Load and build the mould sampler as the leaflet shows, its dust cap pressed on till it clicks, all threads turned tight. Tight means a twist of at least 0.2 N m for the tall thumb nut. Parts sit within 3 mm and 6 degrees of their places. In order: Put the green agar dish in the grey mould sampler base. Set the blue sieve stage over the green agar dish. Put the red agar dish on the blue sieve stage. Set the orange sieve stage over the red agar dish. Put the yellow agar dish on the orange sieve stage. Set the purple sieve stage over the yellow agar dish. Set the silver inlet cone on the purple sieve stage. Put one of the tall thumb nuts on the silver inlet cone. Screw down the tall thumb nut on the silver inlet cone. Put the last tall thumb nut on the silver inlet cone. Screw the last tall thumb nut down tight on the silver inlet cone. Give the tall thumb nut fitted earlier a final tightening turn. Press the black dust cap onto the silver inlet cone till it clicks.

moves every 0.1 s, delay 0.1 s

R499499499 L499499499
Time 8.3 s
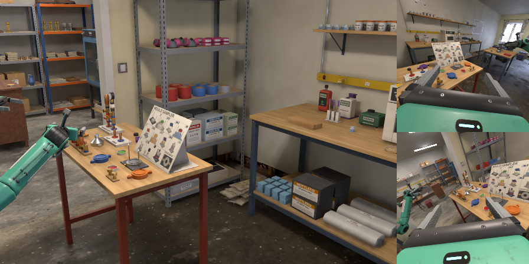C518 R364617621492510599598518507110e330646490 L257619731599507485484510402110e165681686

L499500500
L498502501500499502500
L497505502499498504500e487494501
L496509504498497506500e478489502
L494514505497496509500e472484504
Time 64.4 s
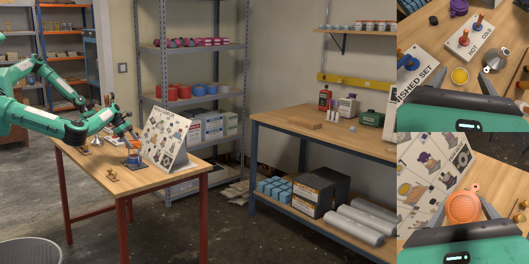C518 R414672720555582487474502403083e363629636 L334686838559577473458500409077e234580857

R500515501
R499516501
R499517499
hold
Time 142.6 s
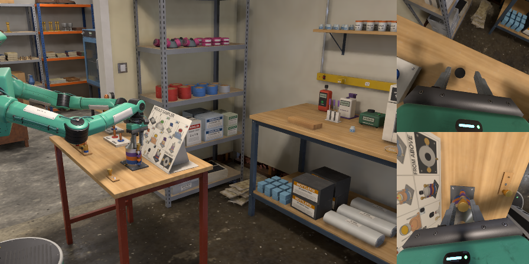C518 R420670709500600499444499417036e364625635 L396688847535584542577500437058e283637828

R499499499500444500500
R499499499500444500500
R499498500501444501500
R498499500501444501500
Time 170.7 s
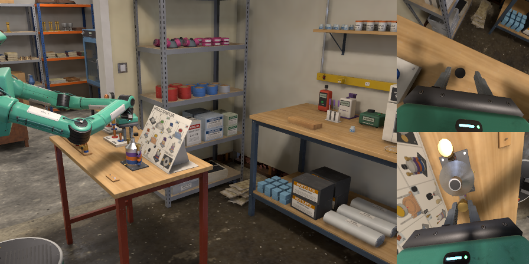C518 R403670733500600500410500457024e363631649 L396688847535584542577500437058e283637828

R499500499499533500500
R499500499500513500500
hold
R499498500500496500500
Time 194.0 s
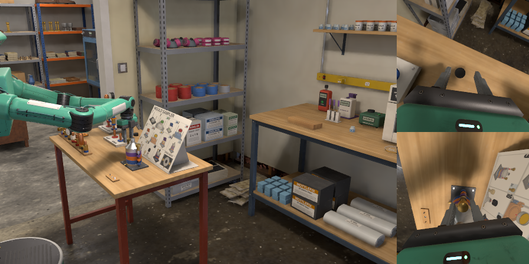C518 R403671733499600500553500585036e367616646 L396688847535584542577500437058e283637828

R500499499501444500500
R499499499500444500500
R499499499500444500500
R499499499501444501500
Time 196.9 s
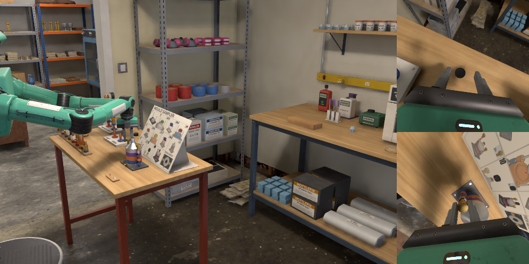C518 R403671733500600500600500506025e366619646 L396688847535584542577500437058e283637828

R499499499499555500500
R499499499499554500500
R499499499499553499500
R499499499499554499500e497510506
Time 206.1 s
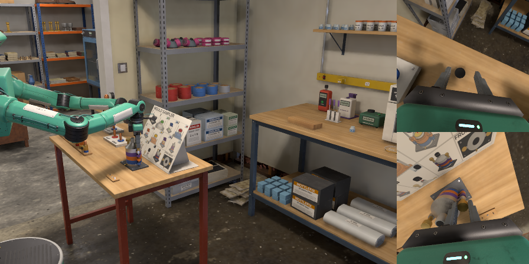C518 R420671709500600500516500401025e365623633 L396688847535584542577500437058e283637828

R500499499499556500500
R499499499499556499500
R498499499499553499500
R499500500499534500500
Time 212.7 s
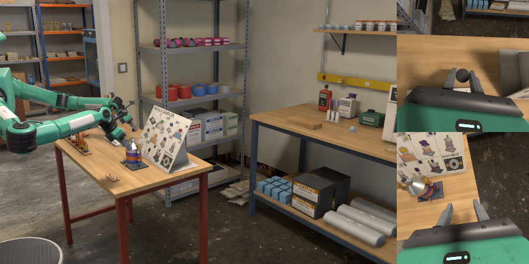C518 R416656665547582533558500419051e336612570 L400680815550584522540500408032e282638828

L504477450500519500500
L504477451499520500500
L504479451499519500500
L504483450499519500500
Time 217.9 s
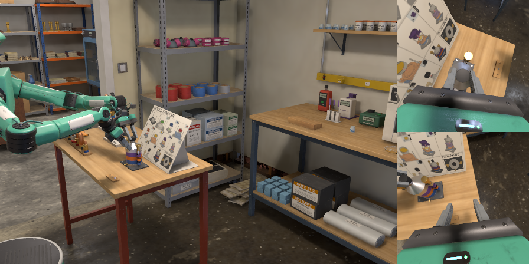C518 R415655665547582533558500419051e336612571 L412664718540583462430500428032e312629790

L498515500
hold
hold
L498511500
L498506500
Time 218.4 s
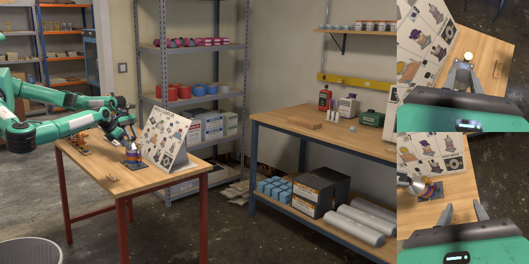C518 R415655665547582533558500419051e336612571 L412664718541583461430500428032e312629790

L499502500
L498498500
L498497500
hold
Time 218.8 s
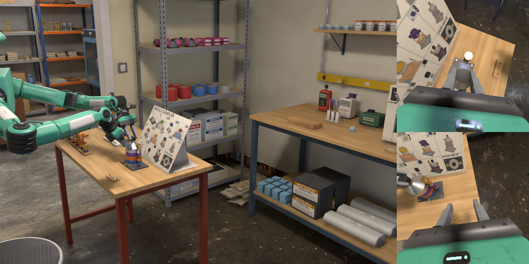C518 R416656665547582533558500419051e336612571 L412664718539584462431500428032e312629790

hold
L498497500500500500515
hold
hold
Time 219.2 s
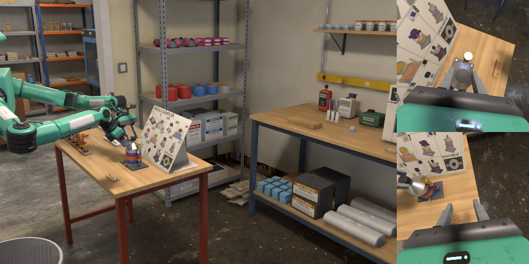C518 R416655665547582533558500419051e336612571 L412663717540584462431500428047e312629790

hold
hold
L499499500
hold
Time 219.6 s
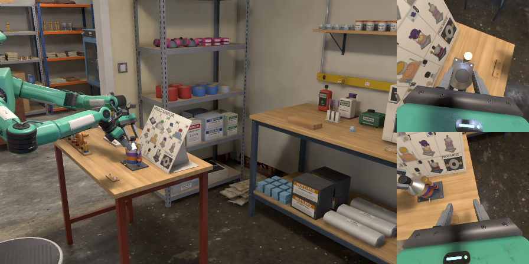C518 R416656665547582533558500419051e336612571 L412663718539584462431500428047e312628790

hold
hold
L497495502
L495491504
L488486507
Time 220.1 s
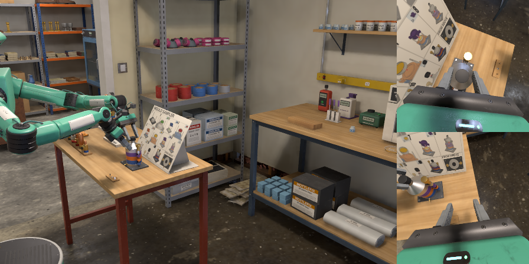C518 R416656665547582533558500419051e336612571 L412663717539584462431500428047e313628790

L478485510500498500500
L467487513499497499500
L458491514499496499500e480512532
L452494515500495499500e476514533
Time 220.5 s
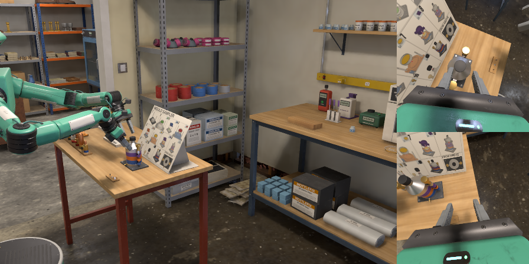C518 R416656665547582533558500419051e336612571 L404657721541583463432500427047e309628799

L450496515500495500503
L449498515499495500500
L449498515499495500500
L451497515499495499500
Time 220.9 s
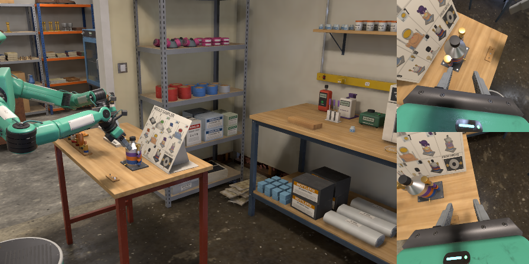C518 R416656665547582533558500419051e336612571 L381656728545582465439500421050e295635817

L456497514500496499500
L467498510500497500500
L480499506
L490500502
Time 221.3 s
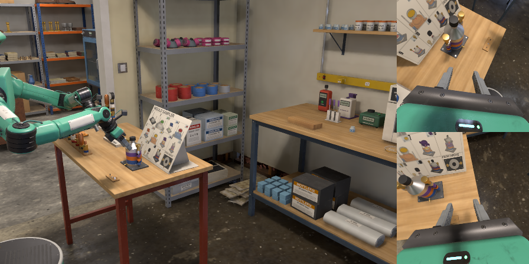C518 R415655665547582533558500419051e336612571 L366655733548582468443501418050e288636824

L496499501500499500500
hold
L499499501500500500500
hold
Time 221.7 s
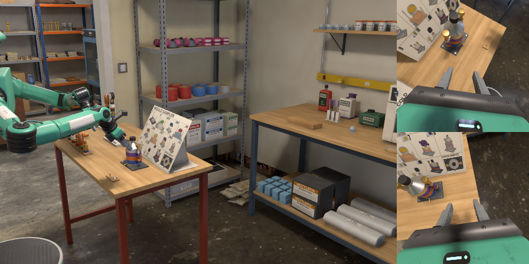C518 R416656665547582533558500419051e336612571 L363655733548582468444500417050e286637825

hold
hold
hold
hold
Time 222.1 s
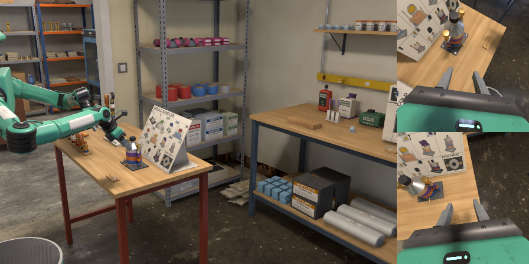C518 R416656665547582533558500419051e336612571 L364655734547582468444500417050e286637825

hold
hold
hold
hold
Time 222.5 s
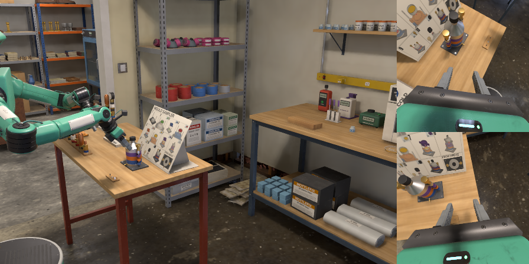C518 R416656665547582533558500419051e336612571 L364655734547582468444500417050e286637825

done
